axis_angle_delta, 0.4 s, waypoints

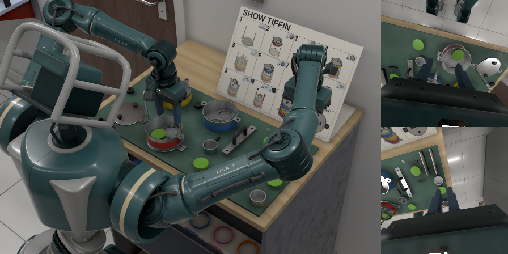R 517 -331 199, 1 0 -100, 0 -100 0, 16. L 368 15 155, 0 0 -100, 1 100 0, 55. Base. Camera -457 -809 1177, 55 49 -68, 63 -77 -6

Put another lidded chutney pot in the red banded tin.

right position: 0.0 0.1 0.1; rotation: 0.24 -0.06 0.97 0.5
left position: 0.2 -6.4 0.9; rotation: 0.28 0.05 0.96 0.4
base: 0.0 0.0 0.0
